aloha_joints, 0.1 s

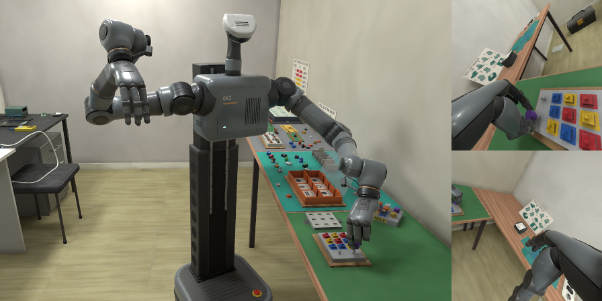R joints -30 76 76 128 98 -98 20, 354 -459 434, 0 0 -100, 100 0 0, 96, tips 17 -13 122, 29 106 123, 6 107 125, -18 107 121. L joints 44 39 -45 85 66 -52 -29, 667 93 60, 19 2 -98, -41 91 -6, 6, tips 17 -30 123, 25 -61 125, 6 -44 68, -13 -41 60. Torso joints 682. Base. Camera 1219 -657 644, -83 45 -34, 47 88 2
[0.765, 0.674, -0.791, 1.489, 1.157, -0.904, -0.512, 0.07, 0.017, -0.030, 0.123, 0.025, -0.061, 0.125, 0.006, -0.044, 0.068, -0.013, -0.041, 0.060, -0.526, 1.329, 1.325, 2.226, 1.707, -1.716, 0.351, 1.00, 0.017, -0.013, 0.122, 0.029, 0.106, 0.123, 0.006, 0.107, 0.125, -0.018, 0.107, 0.121, 0.682, 0.000, 0.000, 0.000]

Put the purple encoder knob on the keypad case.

[0.774, 0.670, -0.819, 1.499, 1.095, -0.917, -0.474, 0.00, 0.018, -0.034, 0.122, 0.025, -0.056, 0.123, 0.006, -0.044, 0.068, -0.013, -0.042, 0.060, -0.526, 1.328, 1.325, 2.226, 1.706, -1.716, 0.350, 1.00, 0.017, -0.013, 0.122, 0.029, 0.106, 0.124, 0.006, 0.107, 0.125, -0.018, 0.107, 0.121, 0.682, 0.000, 0.000, 0.000]
